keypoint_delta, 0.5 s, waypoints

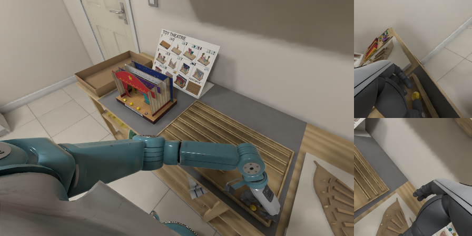R 447 252 38, 0 100 0, 47 0 88, 96, tips 15 -12 123, 21 106 124, 4 106 125. L 260 561 81, -3 100 -4, -77 0 64, 15, tips 18 -26 107, 17 -69 108, 7 -43 74. Base. Head 28 49. Camera 1325, 0 76 65, 100 0 0

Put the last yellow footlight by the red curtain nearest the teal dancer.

R500500500 L500512501503500497496499502t500498500i500502500m500500500 B500500500
